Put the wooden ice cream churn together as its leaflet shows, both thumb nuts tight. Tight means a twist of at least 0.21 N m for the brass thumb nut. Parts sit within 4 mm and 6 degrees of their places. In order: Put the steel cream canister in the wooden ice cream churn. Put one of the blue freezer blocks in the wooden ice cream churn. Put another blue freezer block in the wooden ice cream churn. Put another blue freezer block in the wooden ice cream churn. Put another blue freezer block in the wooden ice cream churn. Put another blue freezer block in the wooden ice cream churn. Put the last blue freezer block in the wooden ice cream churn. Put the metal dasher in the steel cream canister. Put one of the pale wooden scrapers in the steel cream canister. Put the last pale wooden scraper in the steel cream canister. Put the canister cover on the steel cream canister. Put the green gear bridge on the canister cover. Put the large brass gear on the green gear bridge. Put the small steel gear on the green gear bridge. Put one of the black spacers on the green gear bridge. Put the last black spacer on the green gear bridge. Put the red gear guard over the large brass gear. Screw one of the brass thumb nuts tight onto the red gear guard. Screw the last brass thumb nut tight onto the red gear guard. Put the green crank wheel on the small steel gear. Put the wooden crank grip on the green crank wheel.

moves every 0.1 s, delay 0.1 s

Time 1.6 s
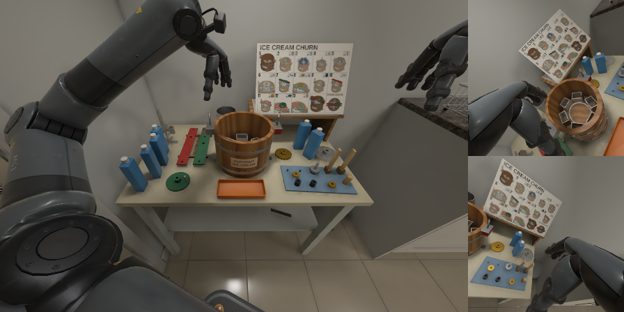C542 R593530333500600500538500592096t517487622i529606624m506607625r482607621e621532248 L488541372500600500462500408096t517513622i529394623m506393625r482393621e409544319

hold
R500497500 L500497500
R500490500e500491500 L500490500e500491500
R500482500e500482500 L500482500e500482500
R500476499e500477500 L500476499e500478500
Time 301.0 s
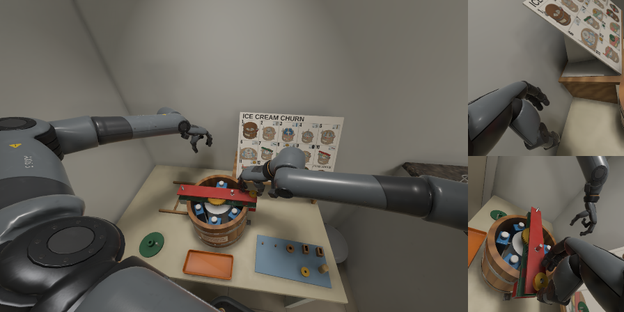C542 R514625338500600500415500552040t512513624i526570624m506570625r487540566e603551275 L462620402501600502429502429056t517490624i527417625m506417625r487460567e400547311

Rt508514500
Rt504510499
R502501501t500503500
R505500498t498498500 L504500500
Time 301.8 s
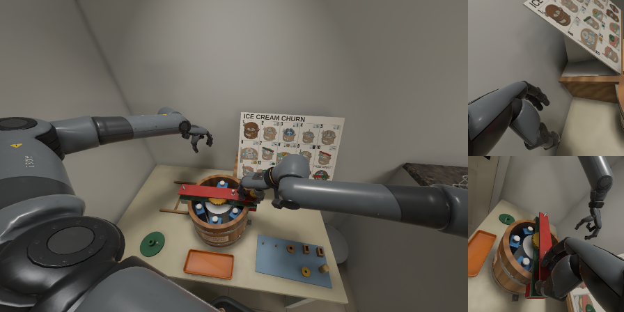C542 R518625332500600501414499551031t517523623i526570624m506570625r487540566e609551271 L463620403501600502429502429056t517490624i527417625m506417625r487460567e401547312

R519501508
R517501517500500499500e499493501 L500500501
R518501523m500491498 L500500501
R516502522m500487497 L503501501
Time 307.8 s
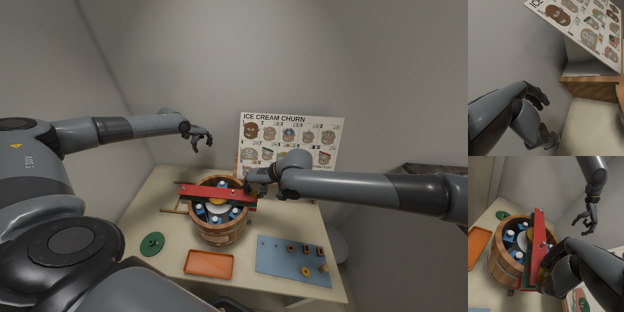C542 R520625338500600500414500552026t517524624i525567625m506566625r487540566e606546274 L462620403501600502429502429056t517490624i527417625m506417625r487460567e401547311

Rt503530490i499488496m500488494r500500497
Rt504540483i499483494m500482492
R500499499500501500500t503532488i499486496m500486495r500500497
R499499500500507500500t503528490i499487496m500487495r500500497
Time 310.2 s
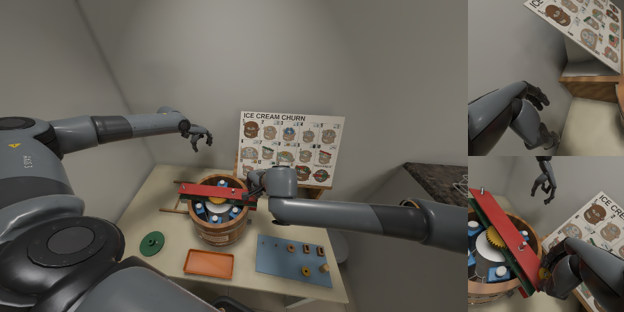C542 R519624338500600501475499597020t514528623i525564624m506565624r486542557e606560274 L462619403501600502429502429056t517490624i527417625m506417625r487460567e401547311

hold
R500500500500500500500
hold
hold
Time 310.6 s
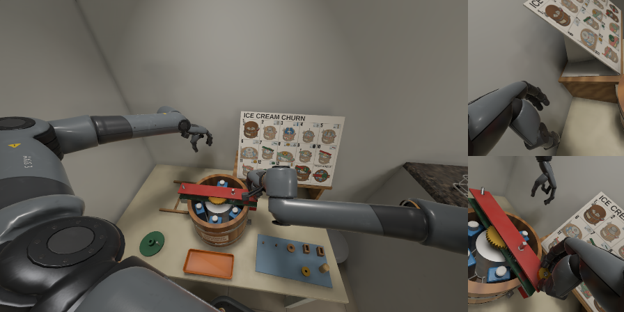C542 R519624338500600501475499597020t515528623i525564624m506565624r486542557e606560273 L462619403501600502429502429056t517490624i527417625m506417625r487460567e401547311

hold
R500500500500500500500
hold
hold
hold
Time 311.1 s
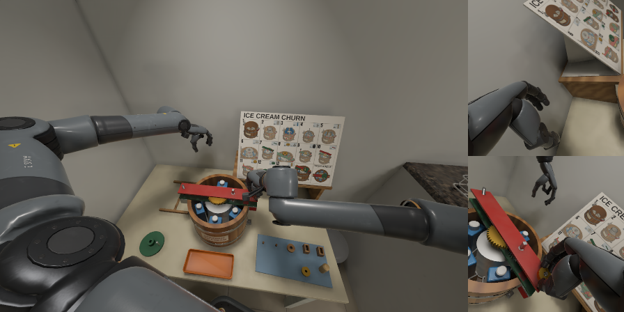C542 R519624338500600501474499597021t516528623i525564624m506565624r486542557e606560273 L462619403501600502429502429056t517490624i527417625m506417625r487460567e401547311

Rt512535485i499485495m500484493
Rt506518495i499493498m500492497
Rt499500500i500501500m500499500
Rt499499500m500501500
Rt499499500i500502500m500501500
Rt501499500i500502500m500502500
Rt501498500i500503500m500503500
Rt501493499i501507500m500507499r500499504
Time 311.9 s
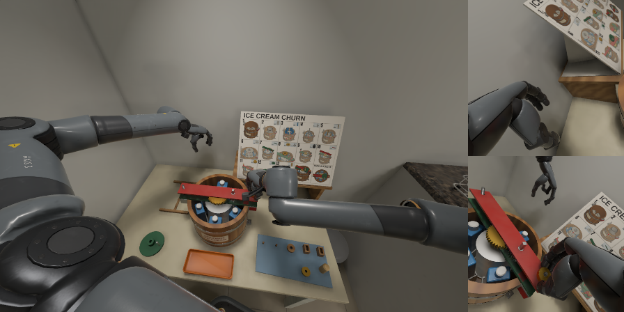C542 R519624338500600501475499597027t515525624i525568624m506568625r486542557e606560273 L462619403501600502429502429056t517490624i527417625m506417625r487460567e401547311

Rt502494500m500505500r500498506
Rt501497500i500504500m500503500r500498508
Ri500500501
R500495500500501500500r500500504 L500495499
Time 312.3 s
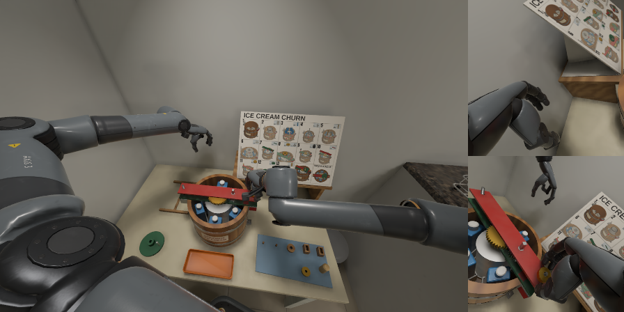C542 R519624338500600501475499597037t516520624i526573624m506573624r487540564e606560273 L462619403501600502429502429056t517490624i527417625m506417625r487460567e401547311

R501487500t500501500 L500488499
R506478501500502500500 L502479495
R513471501500503500500r500500501 L505471488
R526470503500504500500 L509471477499500500500
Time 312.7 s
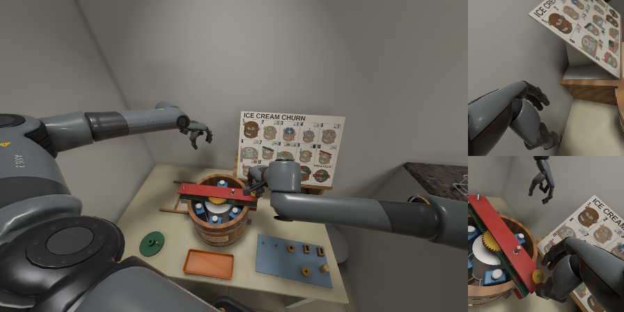C542 R522616339500600501478499598036t517521624i526572625m506573624r487540566e608555272 L463611400502600502429502429056t517490624i527417625m506417625r487460567e399543308

R541474506499505500500e519478478 L513476466e495491492
R552480507499506500500e522480472 L515484462499500500500e490483481
R557485508500506500500e522485468 L514492462
R558491509500506500500e519490469 L511498471499500500500
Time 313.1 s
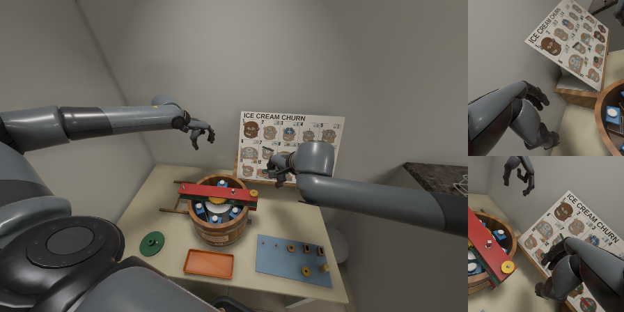C542 R543606342500600501486499599036t517521624i526572625m506573624r487540567e617547260 L469603385501600502429502429056t517490624i527417625m506417625r487460567e395536300

R558494509500506500500e515491471 L507504482
R559496510499506499500 L503503492
R559498510499505499500
R554498509500505500500 L500500500
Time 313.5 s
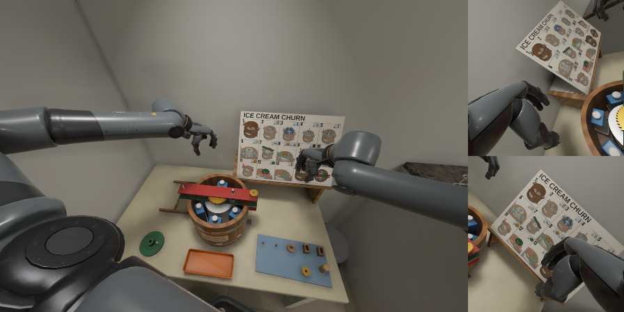C542 R569604347500600500495500600036t517521624i526572625m506573624r487540567e623544248 L471604380501600500429501429056t517490624i527417625m506417625r487460567e394534298

R548500507500505500500
R536501505500504500500
R522503503
R511503502
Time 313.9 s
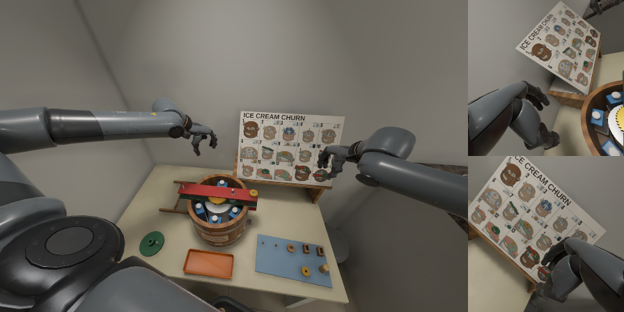C542 R585605349500600500500500600036t516521624i526572625m506573624r487540567e625544244 L471604380501600500429501429056t517490624i527417625m506417625r487460567e394535298

hold
L500500500
hold
hold
B498500504
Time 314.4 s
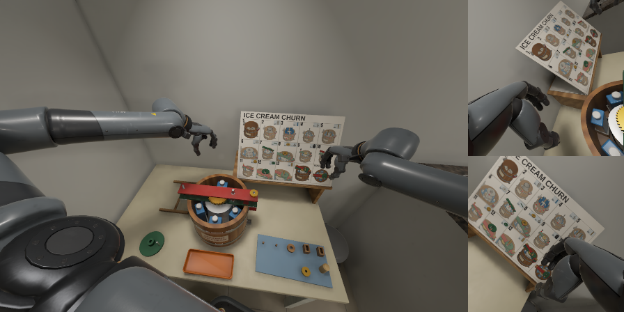C542 R586605349500600500500500600036t516521624i526572625m506573624r487540567e625544243 L471604380501600500429501429056t517490624i527417625m506417625r487460567e394535298

B493500514
R499499499 B487500528
R497498498 L497499498 B481499542
B475499554
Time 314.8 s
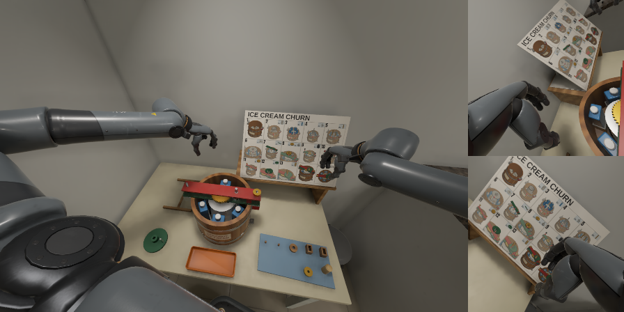C542 R586606349500600500500500600036t516521624i526572625m506573624r487540567e623544244 L471604379500600500429500429056t517490624i527417625m506417625r487460567e391535295

R496498499 L496499498 B470498563
B467498569
B465497574
B464497574
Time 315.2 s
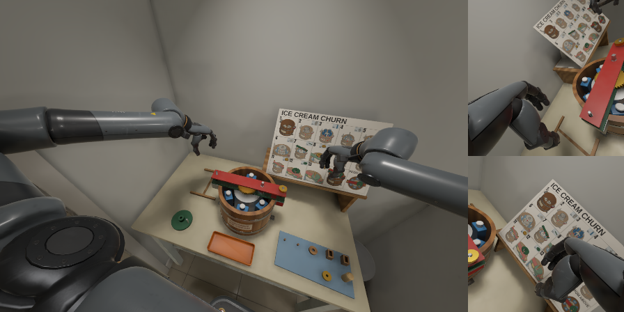C542 R586605349500600500500500600036t516521624i526572625m506573624r487540567e624544245 L471604380501600500429501429056t517490624i527417625m506417625r487460567e391534293

L500499499 B465497573
B467497568
B469498563
L502500500 B473498553
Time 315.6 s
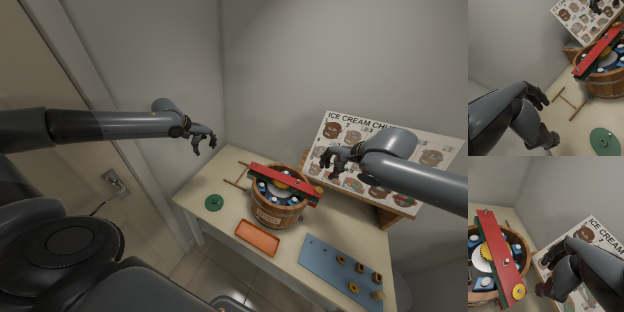C542 R586605350500600500500500600036t516521624i526572625m506573624r487540567e624544245 L471604380501600500429501429056t517490624i527417625m506417625r487460567e392534294

B478499542
R503501500 B484499531
L503500501 B491499518
hold
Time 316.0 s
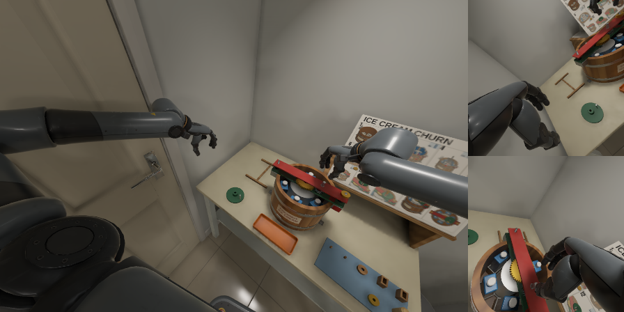C542 R586605350500600500500500600036t516521624i526572625m506573624r487540567e625544245 L471604380501600500429501429056t517490624i527417625m506417625r487460567e394534298

R503501501 L503501502
hold
R500500500
L499499499
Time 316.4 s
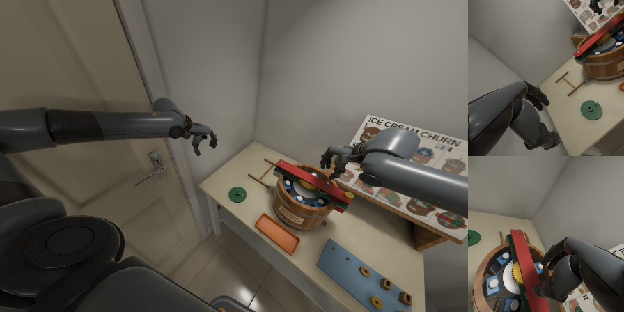C542 R586605349500600500500500600036t516521624i526572625m506573624r487540567e625544243 L471604379501600500429501429056t517490624i527417625m506417625r487460567e394534298

hold
hold
hold
hold
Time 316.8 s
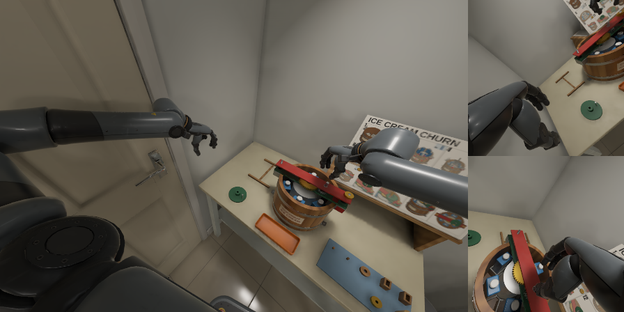C542 R586605349500600500500500600036t516521624i526572625m506573624r487540567e625544243 L471604380501600500429501429056t517490624i527417625m506417625r487460567e394535298

hold
R504499489500494500500t500498500i500503499m500502500 B500500500
R509500478500488500500
R512500474500487500500i500502500
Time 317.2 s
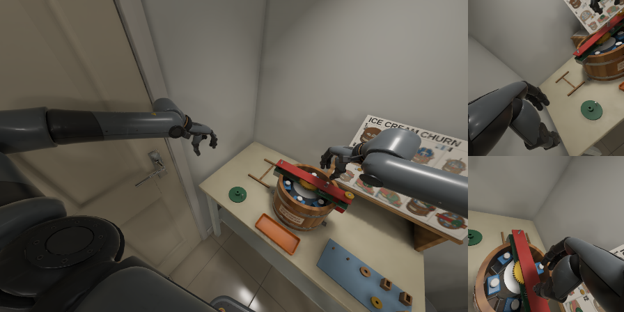C542 R588605345500600500491500600038t516520624i526574624m506574624r487540567e627542238 L471604380501600500429501429056t517490624i527417625m506417625r487460567e394535298

R513500473500486500500
R515500467500482500500
R517501461500479500500
R519503457499477500500
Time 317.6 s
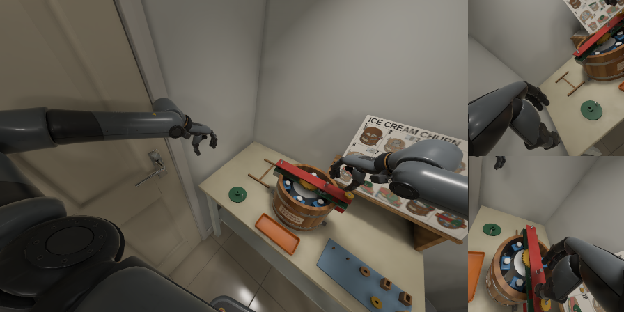C542 R594605333500600500469500595040t516519624i526575625m506575624r487540567e628538223 L471604380501600500429501429056t517490624i527417625m506417625r487460567e394535298

R520505455499475500500
R520507455499474501500
R520509456499474501500
R519512458499473500500
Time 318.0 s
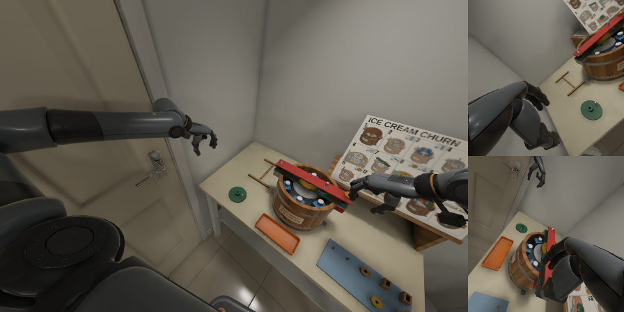C542 R602608313500600501436499577040t516519624i526575625m506575624r487540567e626535210 L471604380501600500429501429056t517490624i527417625m506417625r487460567e394535299

R518515458499473500500
R518518459499473501500
R518522460499474500500
R517527463499474500500
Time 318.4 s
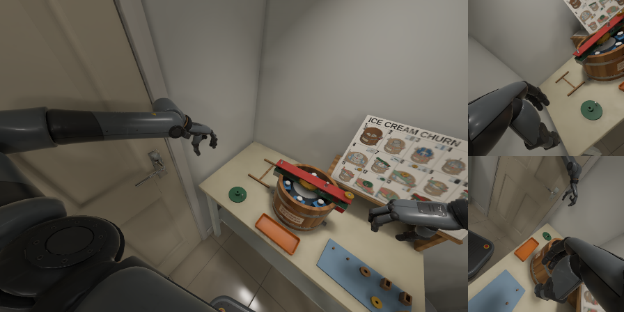C542 R611615295499600501411499546040t516519624i526575625m506575624r487540567e625535205 L471604380501600500429501429056t517490624i527417625m506417625r487460567e394535298

R516531465498474500500
R514535468498474500500
R513540470499475500500
R511545474499476500500e505514515
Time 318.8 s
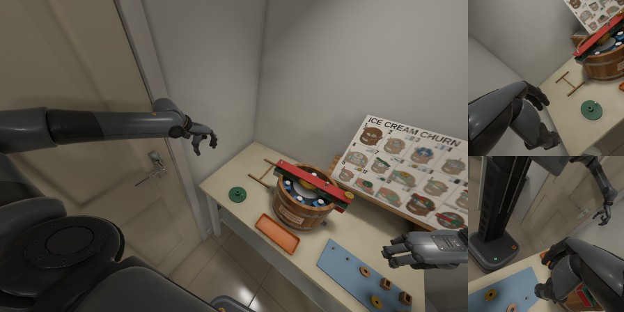C542 R617629280499600501400499508040t516519624i526575625m506575624r487540567e627540208 L471604380501600500429501429056t517490624i527417625m506417625r487460567e394535298

R509547478499477499500
R508550483500479499500
R506554486500481500500
R504553491500483499500
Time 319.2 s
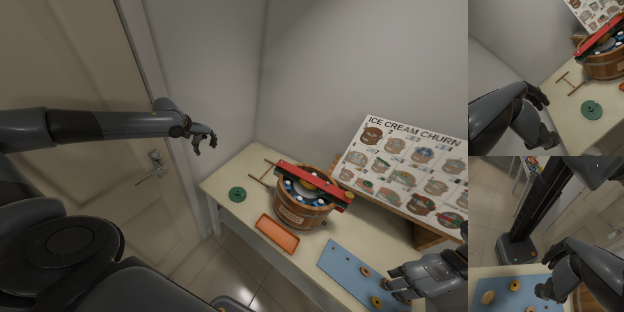C542 R621651271498600500403498475040t516519624i526575625m506575624r487540567e629550217 L471604380501600500429501429056t517490624i527417625m506417625r487460567e394534298

R502548495500486499500
R501537497500490499500
R500524499500494499500
R499512500e499505508
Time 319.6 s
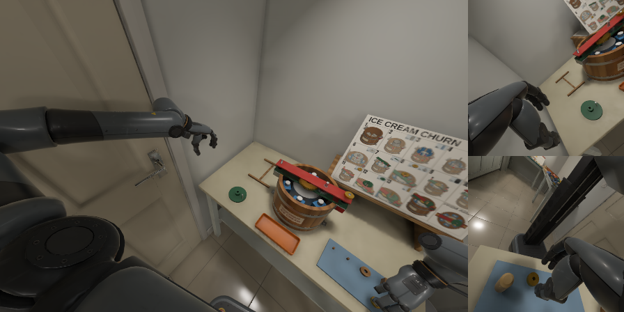C542 R622670269498600500410498457040t516519624i526575625m506575624r487540567e628561224 L471604380501600500429501429056t517490624i527417625m506417625r487460567e394534298

hold
hold
hold
R499508498
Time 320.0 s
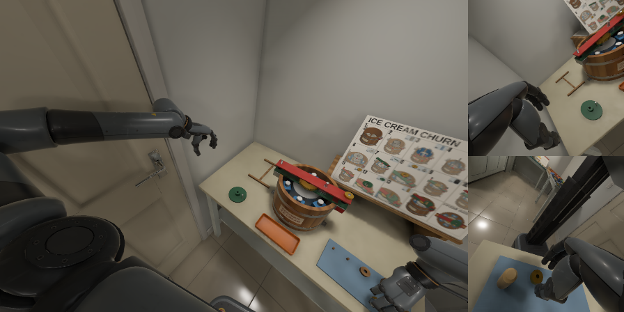C542 R622672269499600500410499456040t516519624i526575625m506575624r487540567e628561225 L471604380501600500429501429056t517490624i527417625m506417625r487460567e394535298

R498516497
R499518498500500499500
R500514500t500503500i500497500m500498500
R500508500t500506500i499494500m500495500
